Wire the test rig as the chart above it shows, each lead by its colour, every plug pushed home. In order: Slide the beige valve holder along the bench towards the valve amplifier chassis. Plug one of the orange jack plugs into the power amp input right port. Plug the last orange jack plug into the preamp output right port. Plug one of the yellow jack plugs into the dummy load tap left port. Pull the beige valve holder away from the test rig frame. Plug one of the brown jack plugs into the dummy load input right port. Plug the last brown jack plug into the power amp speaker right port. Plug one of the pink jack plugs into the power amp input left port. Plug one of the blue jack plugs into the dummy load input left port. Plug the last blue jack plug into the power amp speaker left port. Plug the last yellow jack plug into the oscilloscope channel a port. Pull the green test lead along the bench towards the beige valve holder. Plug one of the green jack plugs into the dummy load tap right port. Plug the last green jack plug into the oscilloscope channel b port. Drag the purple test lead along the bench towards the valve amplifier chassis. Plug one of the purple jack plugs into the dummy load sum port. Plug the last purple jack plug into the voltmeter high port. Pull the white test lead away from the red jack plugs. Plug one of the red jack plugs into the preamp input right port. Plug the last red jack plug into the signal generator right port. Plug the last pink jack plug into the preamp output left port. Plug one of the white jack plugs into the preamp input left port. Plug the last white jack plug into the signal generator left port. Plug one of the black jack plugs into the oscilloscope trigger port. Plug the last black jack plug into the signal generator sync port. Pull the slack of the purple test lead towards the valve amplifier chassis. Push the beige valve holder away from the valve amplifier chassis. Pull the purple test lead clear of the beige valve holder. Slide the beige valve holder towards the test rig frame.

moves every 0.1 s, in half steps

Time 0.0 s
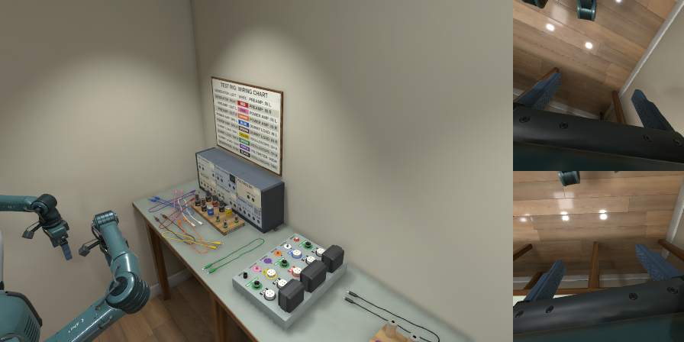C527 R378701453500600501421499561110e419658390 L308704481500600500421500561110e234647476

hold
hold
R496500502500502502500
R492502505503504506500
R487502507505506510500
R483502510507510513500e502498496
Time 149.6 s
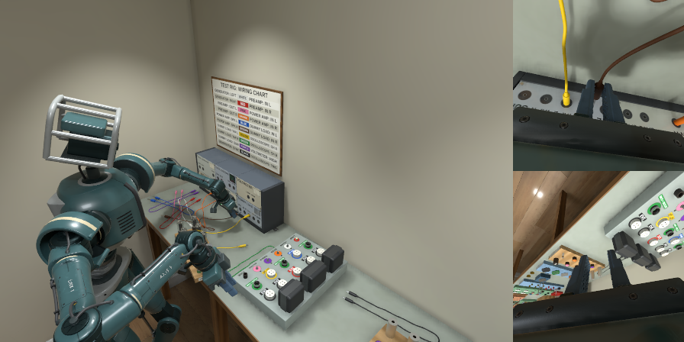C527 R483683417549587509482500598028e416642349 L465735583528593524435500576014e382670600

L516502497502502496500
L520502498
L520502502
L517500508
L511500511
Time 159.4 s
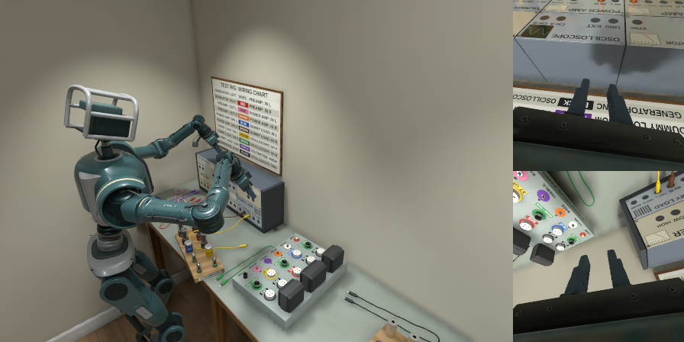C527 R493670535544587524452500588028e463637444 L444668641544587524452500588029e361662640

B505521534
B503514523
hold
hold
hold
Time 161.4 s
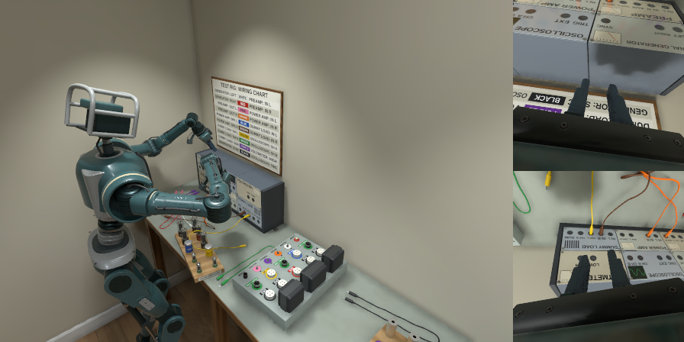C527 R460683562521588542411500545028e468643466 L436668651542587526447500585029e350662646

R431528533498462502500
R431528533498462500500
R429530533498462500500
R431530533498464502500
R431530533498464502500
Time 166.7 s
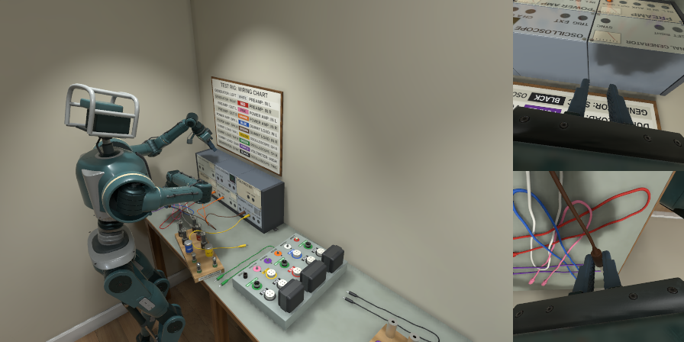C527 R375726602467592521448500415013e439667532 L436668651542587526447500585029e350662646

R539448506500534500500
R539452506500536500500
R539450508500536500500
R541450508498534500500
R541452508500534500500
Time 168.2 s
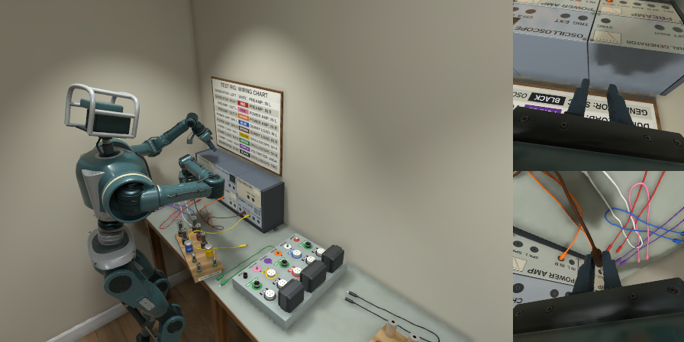C527 R414704603500592539400500500013e455653519 L436668651542587526447500585029e350662647

R556504493500534500500
R556504493500536500500
R554504493500536500500
R556506493500536500500
R553512491500536500500e507498487
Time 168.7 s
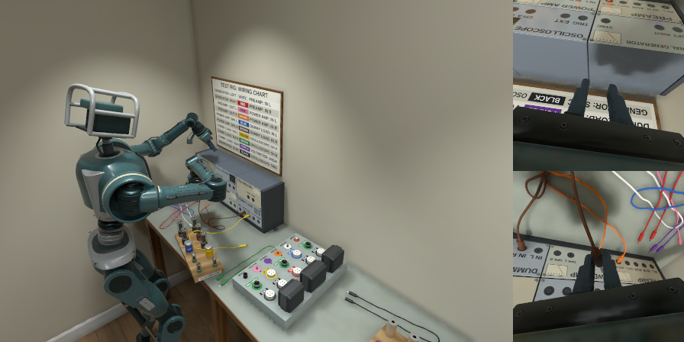C527 R430706601513592537406500534013e458654515 L436668651542587526447500585029e350662647

R549520487500536498500
R545528486502534498500
R543540484502534498500
R541544482502534498500
R539546482502534498500
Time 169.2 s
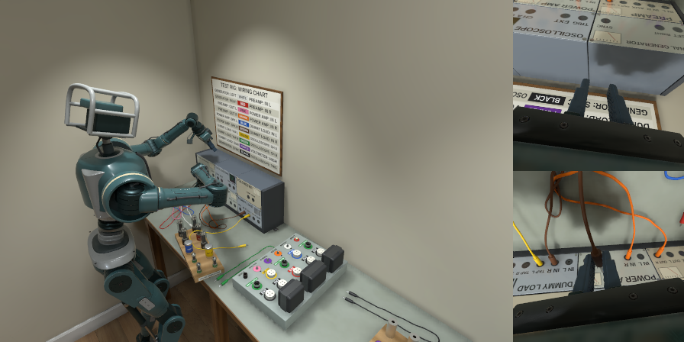C527 R442715597526591532422500563013e458658512 L436668651542587526447500585029e350662647

R537544487502532498500
R533546491502526498500
R528544499502516498500
R525542510502508500500e493516507
R521540514500504500500e491512511
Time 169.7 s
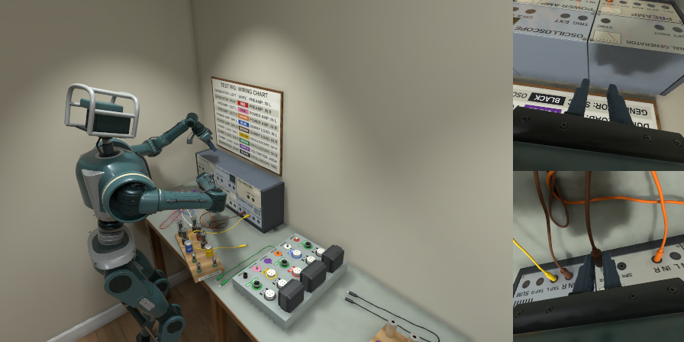C527 R451728597532590528435500576013e457664511 L436668651542587526447500585029e350662647

R519538514
R513528513
R509518509
hold
hold
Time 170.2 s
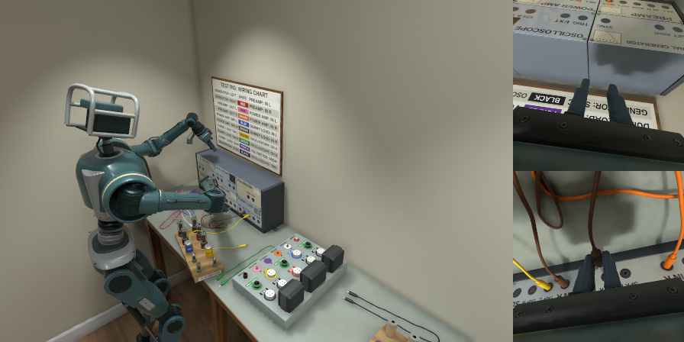C527 R453733599533590527435500576013e455667513 L436668651542587526447500585029e350662646

R500500500
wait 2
R504500504
R509500509502498500500
R511500513
R516500517
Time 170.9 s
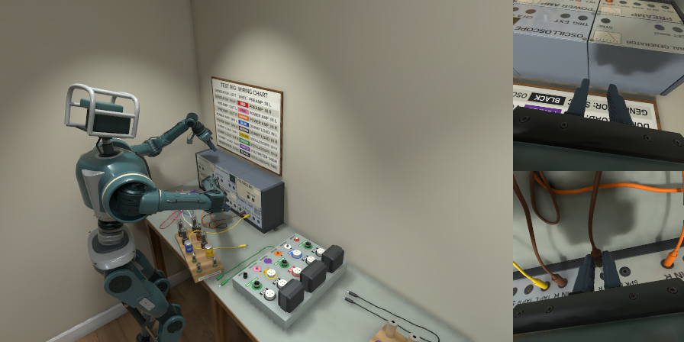C527 R455733601532590528434500575013e454667514 L436668651542587526447500585029e350662646

R518498516502500500500
R517498514
R513500511
R511500509
hold
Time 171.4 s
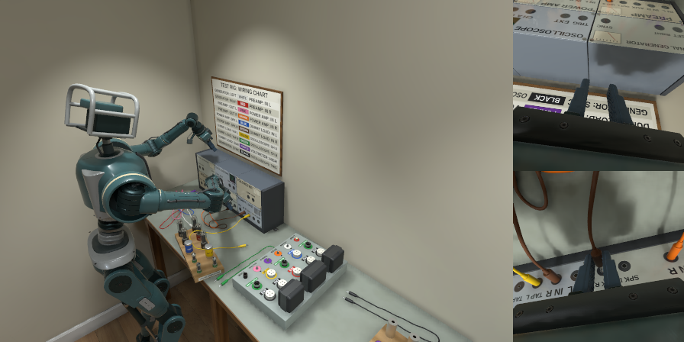C527 R459733605532590529434499575013e453667516 L436668651542587526447500585029e350662647

R502498502
hold
hold
R502498500500500500510
R502498500500500500506
hold
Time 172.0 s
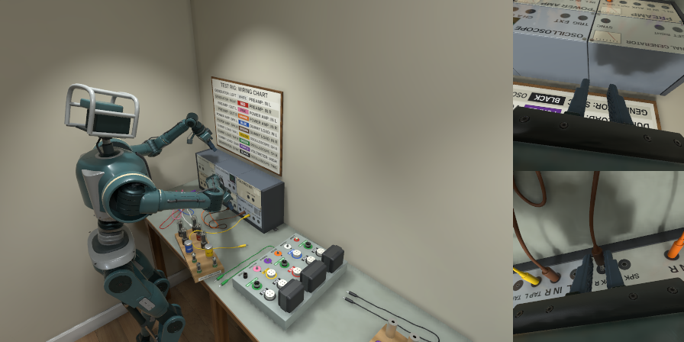C527 R460733605532590529434499575019e453667516 L436668651542587526447500585029e350662647

hold
R498502498
R496502496498500502500
R494502497496500504500
R494502497496500504500
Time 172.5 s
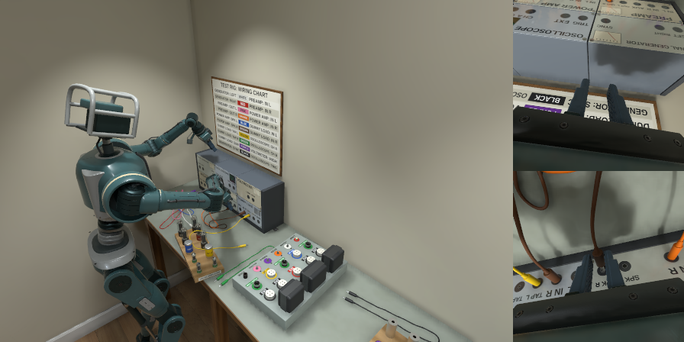C527 R459733604530591527434499575019e453667516 L436668651542587526447500585029e350662647

R496502496496500502500
hold
hold
R500498500500500500480
hold
R500500500
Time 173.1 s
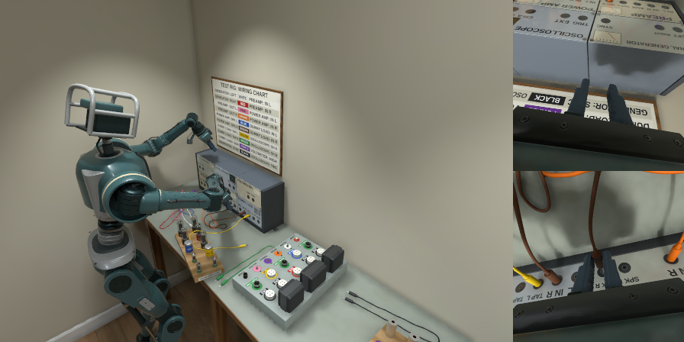C527 R458733604530592526434500575014e453667517 L436668651542587526447500585029e350662647

hold
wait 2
R504500504
R511500509
R517500514
R524500520
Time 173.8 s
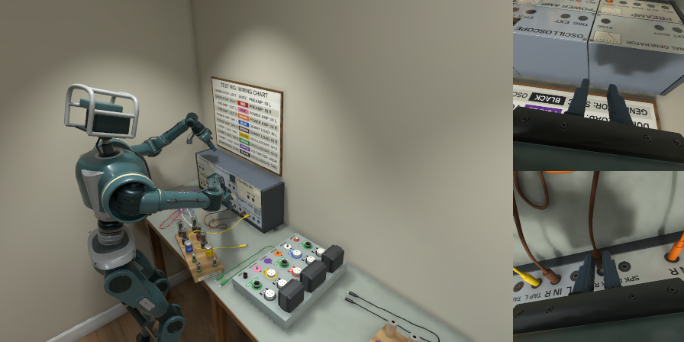C527 R459733605529592525434500575013e452667518 L436668651542587526447500585029e350662646

R528500522
R530500523
R528500522
R522500516
hold
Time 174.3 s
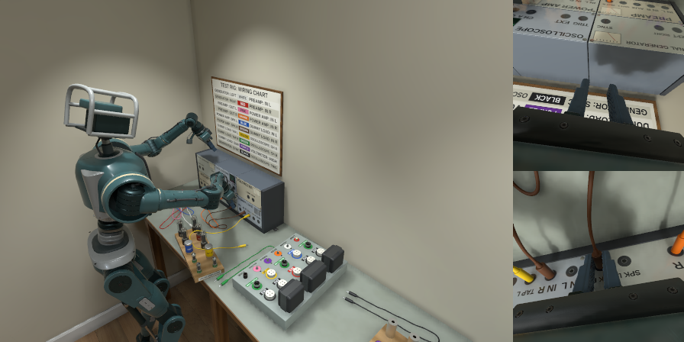C527 R462733607528593524434500575013e450667521 L436668650543587526447500585029e350662646

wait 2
R519500514
R522500516
hold
R524502516
hold
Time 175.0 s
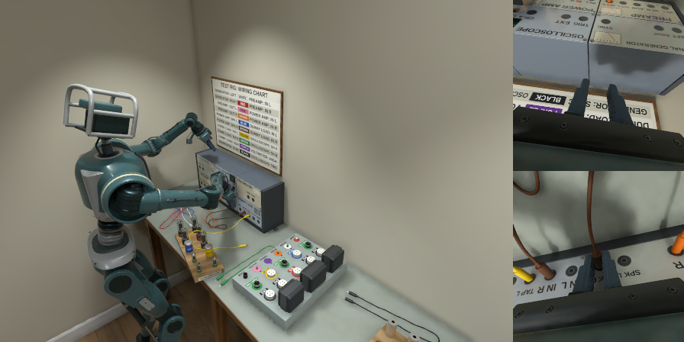C527 R462733608528593524434500575013e449667521 L435667650543586527447500585029e350662646

hold
R511502507e506494495
R502502500
R500502498
R500502498504500496514
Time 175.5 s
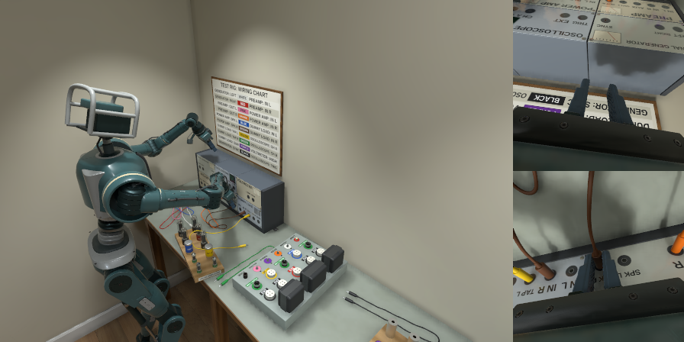C527 R462733607529592526434500576015e451666520 L436668651542587526447500585029e350662647

R500502498502500498500
hold
hold
R498498500
R496492496
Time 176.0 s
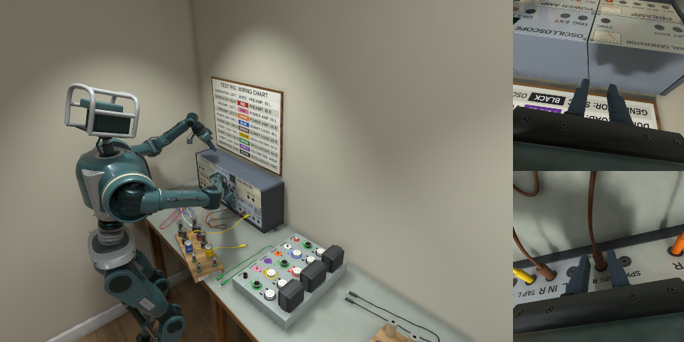C527 R462733607530592526434500576027e451666520 L436668651542587526447500585029e350662647

R493486493498500500500
R485476489498500502500
R478466484498500502500
R474454478498500502500
R472444477498500502500
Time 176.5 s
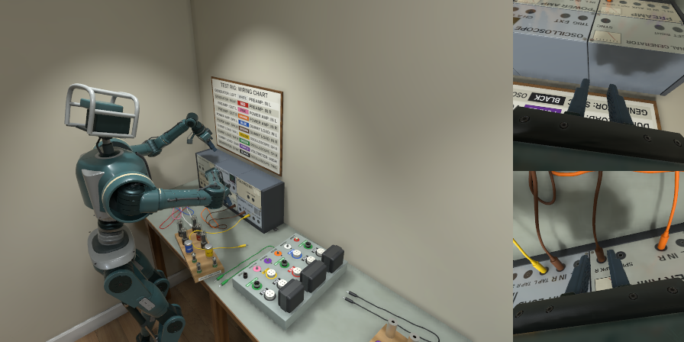C527 R456724603528593525434500575027e454663516 L436668651542587526447500585029e350662646

R468436475498500502500e520464482
R469428473
R474422476
R478422482
R485436487
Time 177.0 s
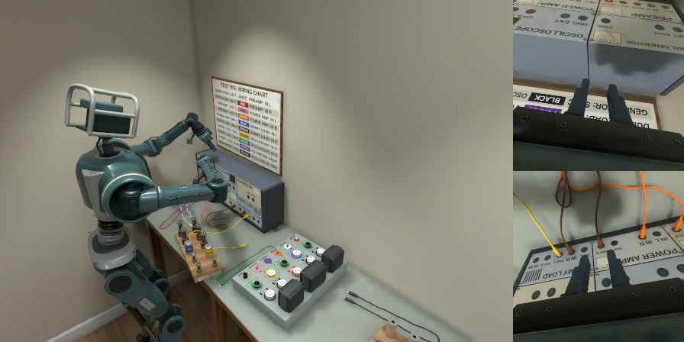C527 R449704596528593525434500575027e459653512 L436668651542587526447500585029e350662646

R491456495
R498480498
hold
R500500500
hold
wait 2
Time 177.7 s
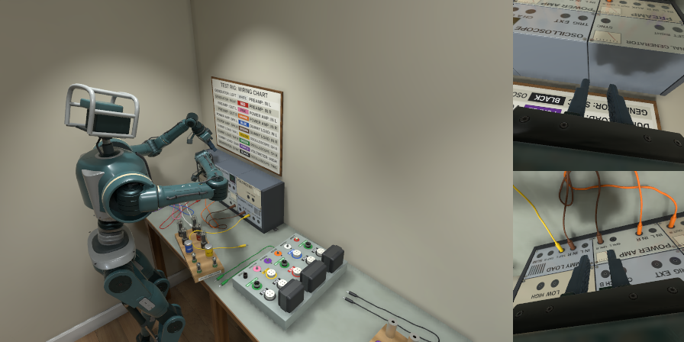C527 R448699596528593524434500575027e460651512 L436668651542587526447500585029e350662647

R509494489 L502502496
R520486476500502498500 L503502492
R535476461502504498500e520482458 L507504485
R547468445504506498500e526478437 L508506483
R554464437504506496500 L508508479
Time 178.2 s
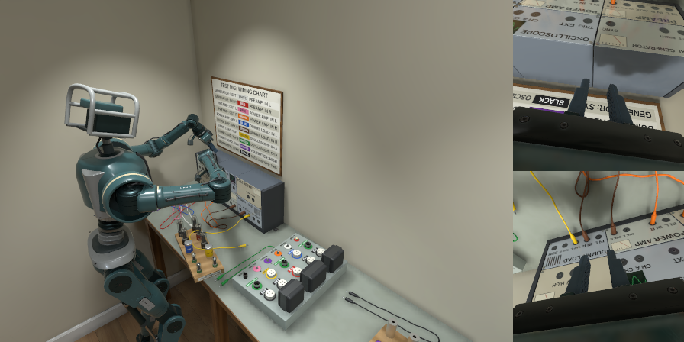C527 R457693586530592525437500578027e464647503 L437669648542587526447500585029e352663646

R556462435504506496500 L510506477
R556460435504506496500 L510506477
R556460433502506496500 L510506479
R556460433501506494500 L510508479
R558460434503506494500e505478427 L510508477
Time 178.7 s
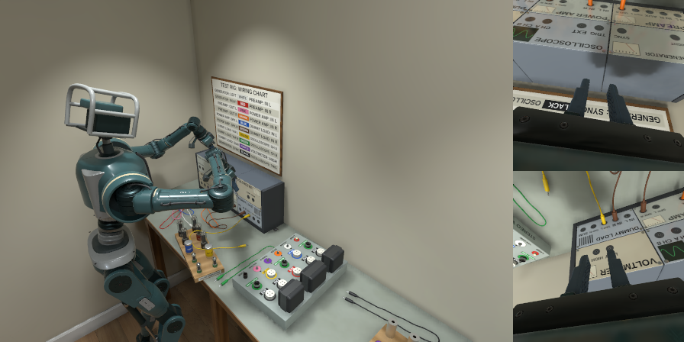C527 R473682567536589526441500581027e468643482 L440671641543587526447500585029e355664644

R558460432504508496500e499480428 L510508477
R556460433504508496500e496486430 L510506479
R554462437502506496500e492484436 L508506479
R551466441502506496500 L508506479e512502495
R538472456502504496500 L507504485
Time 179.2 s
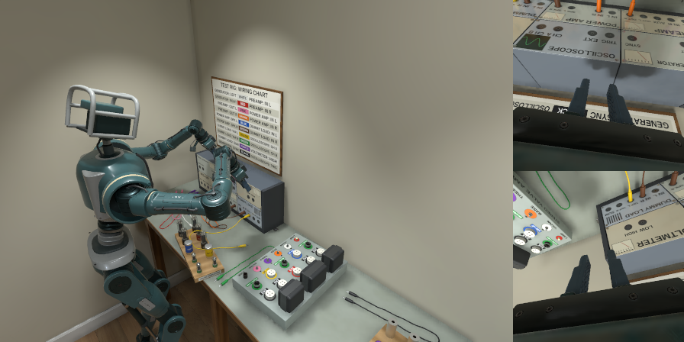C527 R488672550541587527446500584027e467638463 L443672636543587526447500585029e359665643

R523482472 L505502491
R513494487500502500500 L502504496
hold
R500500500
hold
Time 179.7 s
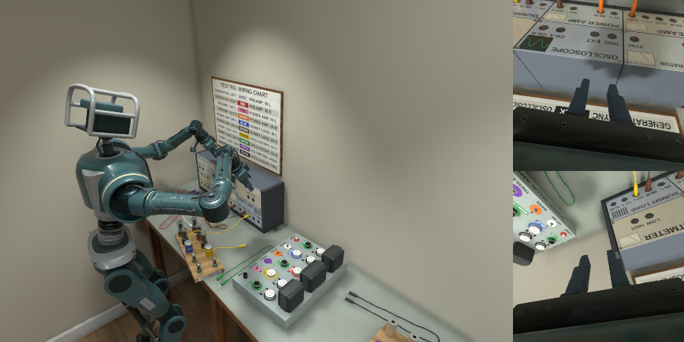C527 R490670547542587527447500585027e466638459 L443673635543587526447500585029e359665642

hold
B498496503
B494489508
B489482513
B485476517
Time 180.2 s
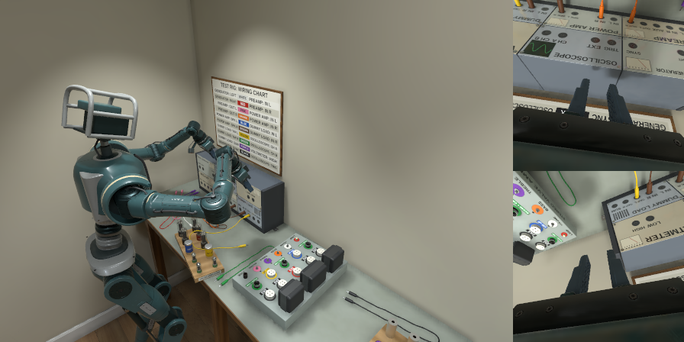C527 R489670545541587528445500583027e468638457 L440673631542587527445500583029e357665638

B483471520
B482468523
B481467524
B481468523
B483471521
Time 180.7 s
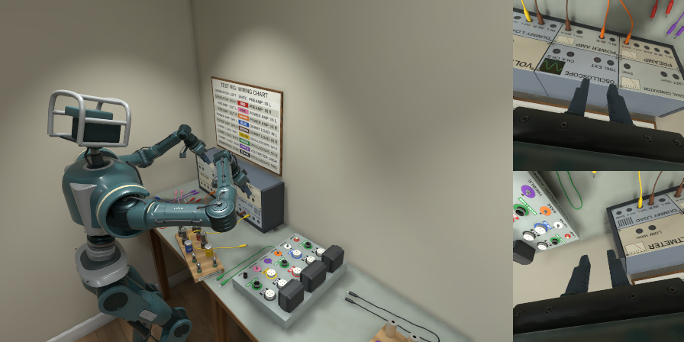C527 R487670537539587531438500578027e473638447 L431673618539587531438500578029e347665618

B486475518
B489481514
B493488509
B497495504
hold
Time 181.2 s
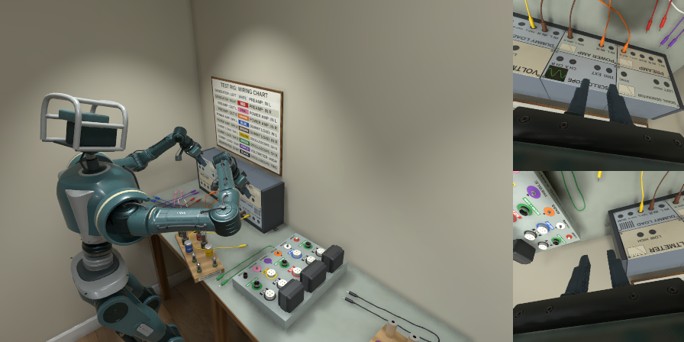C527 R487670533537587533435500576027e477638442 L427673612538587533435500576029e343665607

hold
hold
hold
L489508509500494500500
L478518520500488502500
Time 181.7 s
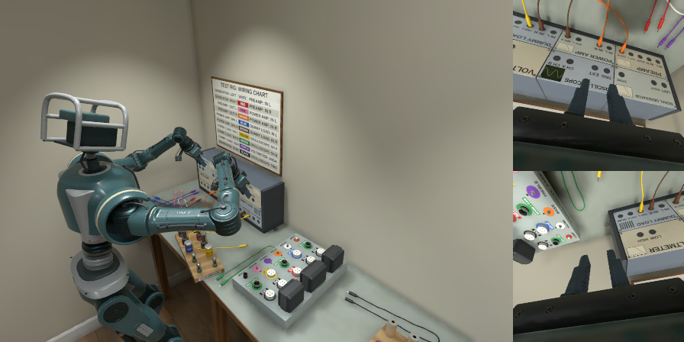C527 R487670533537587533435500576027e477638442 L426674614537587534433500574029e342666607

L459532536498480502500
L444544549498474502500
L437550558496468502500
L433552558496466502500
L431554559498466502500
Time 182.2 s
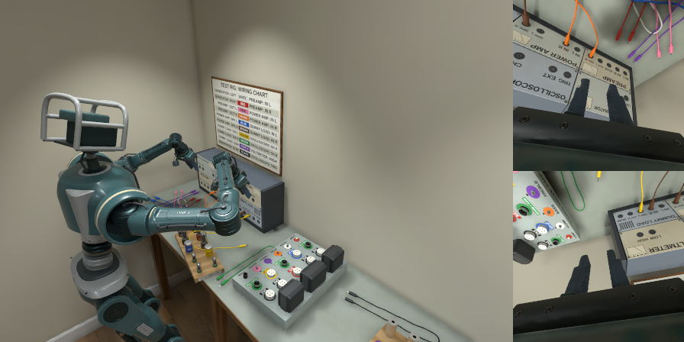C527 R487670533537587533435500576027e477638442 L410687628525588540415500553029e329670608

L433554558498466502500
L433552560496466502500
L431552559496466502500
L431554559496466502500e453498496
L433552558496468500500
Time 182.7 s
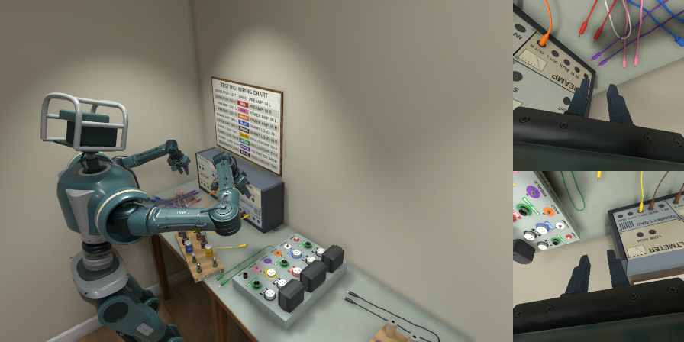C527 R487670533537587533435500576027e477638442 L391702645510590542403500523029e315672606

L433552556496468500500
L433552556498466500500
L433552556498466500500
L435554554496468500500
L442556548496472500500
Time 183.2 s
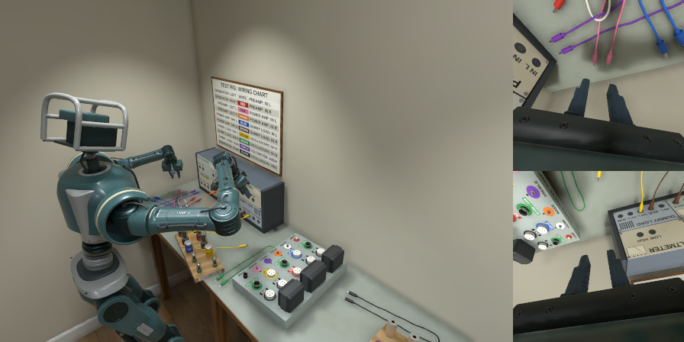C527 R487670533537587533435500576027e477638442 L373717660497592540400500491029e307673604

L455560536498476500500
L474562522500486500500
L489560511500494500500
L496548502
L498532500
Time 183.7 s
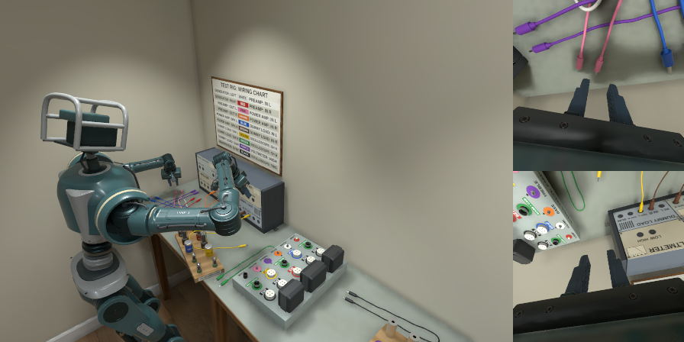C527 R487670533537587533435500576027e477638442 L368732664493592538402500482029e308677602

L500514500
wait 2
L500500500
hold
L500506500
L502518504500502500500
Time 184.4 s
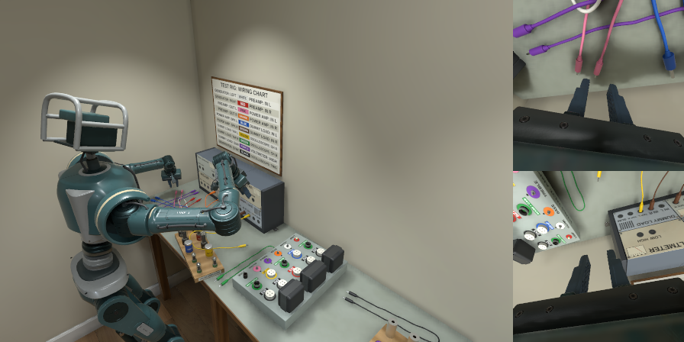C527 R487670533537587533435500576027e477638442 L368734664493592539402500482029e308678602

L503534506500504500500
L503544506500506500500
L503544506
L500538504
L502528500
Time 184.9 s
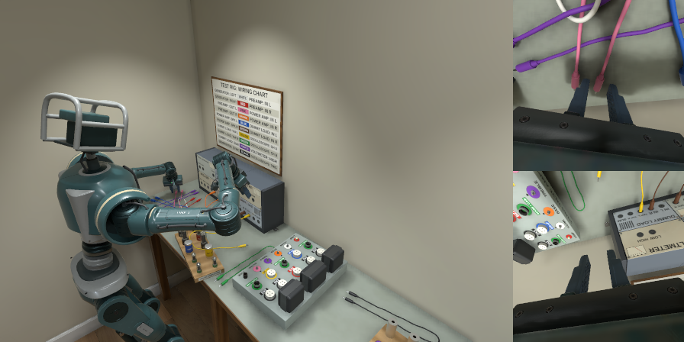C527 R487670533537587533435500576027e477638442 L368745666494592539401500485029e311682601

L500520500
L500512500
hold
hold
L500502500500500500471
hold
